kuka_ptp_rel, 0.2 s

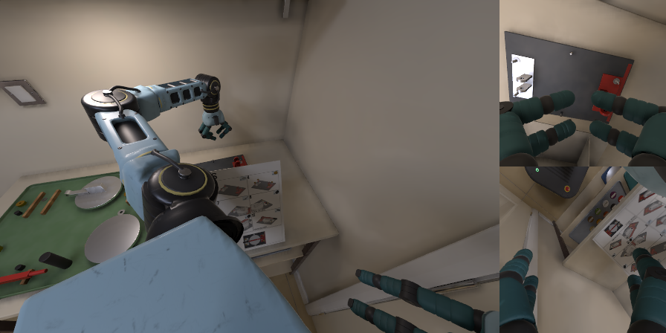R joints 142 45 -105 137 -46 58 144, 263 -25 1157, 1 39 -92, -48 81 34, 112, tips 19 -66 131, 19 66 131, -19 66 131, -19 -66 131. L joints 70 111 -79 84 -82 83 -28, 266 662 1000, 0 0 -100, 100 -3 0, 15, tips 19 16 109, 19 -15 109, -19 -15 109, -19 15 109. Torso joints 736. Base. Head 60 46. Camera 92 72 1438, 35 60 -72, 87 -50 0

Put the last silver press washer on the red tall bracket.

L: PTP_REL {A1 -0.31, A2 1.25, A3 -0.93, A4 0.78, A5 0.47, A6 -1.06, A7 -15.55}
L: GRIP(15.0)
